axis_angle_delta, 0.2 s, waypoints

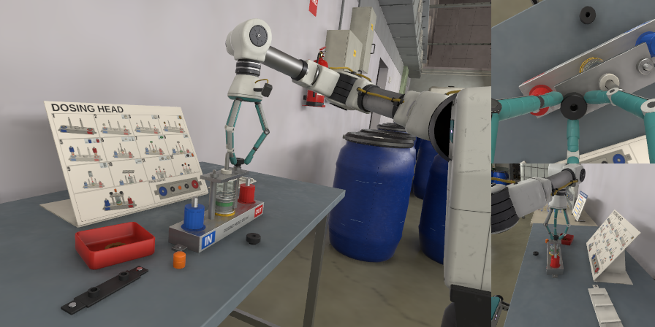R 527 -108 162, 0 5 -100, 81 59 3, 29, tips 0 -21 200, 19 11 200, -17 10 200. Base. Camera 113 584 308, 48 -85 -19, -86 -51 9

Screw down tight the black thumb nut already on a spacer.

position: 0.1 0.1 0.0; rotation: 0.00 0.04 -1.00 7.8; gripper: 1.3; thumb: 0.0 0.9 -0.2; index: -1.0 -0.5 -0.3; middle: 0.6 -0.4 -0.3
base: 0.0 0.0 0.0
